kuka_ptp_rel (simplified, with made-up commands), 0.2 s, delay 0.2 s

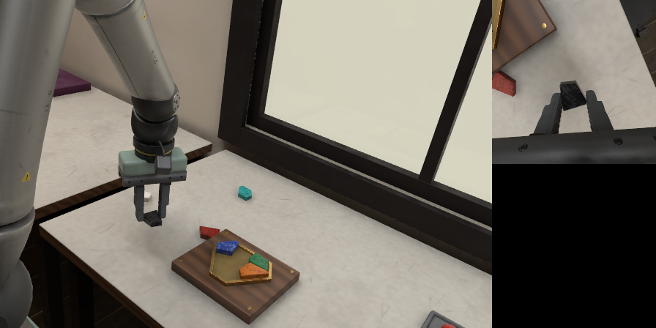R joints 15 10 35 130 -9 42 -37, 385 109 71, 0 0 -100, -89 45 0, 31. Torso joints 437. Camera -86 -412 544, 73 51 -45, 62 -78 13

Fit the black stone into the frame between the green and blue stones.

PTP_REL {A1 5.97, A2 2.32, A3 -0.35, A4 -2.67, A5 -1.89, A6 0.68, A7 -12.71}
GRIP(24.8)
